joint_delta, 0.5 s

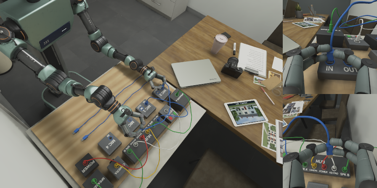R joints 58 -3 60 -4 -54 92, 863 -212 236, 90 0 -43, 0 -100 0, 7, tips 0 -14 130, 12 8 131, -12 12 131. L joints 27 -3 69 26 -14 63, 794 184 62, 99 -13 -11, -13 -99 2, 7, tips 0 15 129, 12 -7 130, -12 -12 130. Torso joints 556. Base. Camera 967 -489 1006, -23 48 -84, 84 54 8

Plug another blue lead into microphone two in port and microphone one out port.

R505500488499505501493t500510495i500492496m500493497 L503503470503495498493t500482488i500515491m500515492 B500500500
